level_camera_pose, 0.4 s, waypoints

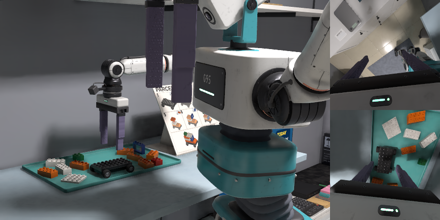R -176 399 1485, -1 100 0, -66 -1 75, 84. L 4 79 606, 0 100 0, -27 0 96, 128. Base. Camera 507, 0 18 98, 100 -2 0
R456600621499600500434499575084 L501520402500600500473500596128 B500500500

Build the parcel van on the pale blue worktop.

R456619621500600500435500576084
